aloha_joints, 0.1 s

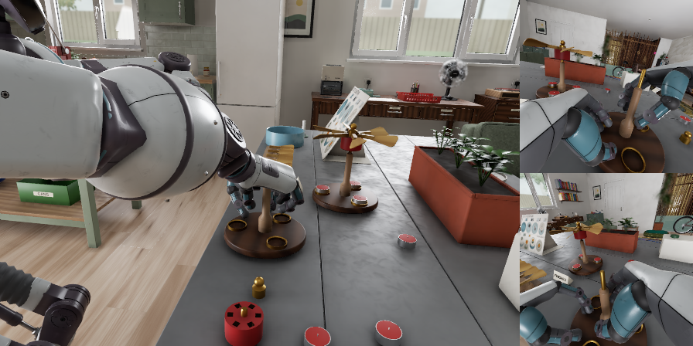R joints 147 56 -120 126 52 -36 103, 697 -77 90, 0 55 -83, 100 -1 0, 47, tips 22 23 153, 33 90 155, 9 91 155. L joints -46 130 62 129 9 -38 139, 678 -9 43, 12 -69 -71, -99 -1 -16, 33, tips 22 -31 153, 34 -85 155, 9 -85 155. Torso joints 277. Base. Camera 587 -752 406, 13 93 -34, 99 -12 3
[-0.809, 2.273, 1.074, 2.243, 0.150, -0.662, 2.427, 0.28, 0.022, -0.031, 0.153, 0.034, -0.085, 0.155, 0.009, -0.085, 0.155, 2.563, 0.975, -2.093, 2.194, 0.915, -0.631, 1.802, 0.40, 0.022, 0.023, 0.153, 0.033, 0.090, 0.155, 0.009, 0.091, 0.155, 0.277, 0.000, 0.000, 0.000]

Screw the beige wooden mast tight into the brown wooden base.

[-0.828, 2.279, 1.073, 2.236, 0.130, -0.667, 2.429, 0.33, 0.011, -0.024, 0.153, 0.034, -0.084, 0.155, 0.009, -0.085, 0.155, 2.507, 0.979, -2.113, 2.134, 0.971, -0.487, 1.632, 0.39, 0.022, 0.024, 0.153, 0.033, 0.090, 0.155, 0.009, 0.091, 0.155, 0.277, 0.000, 0.000, 0.000]
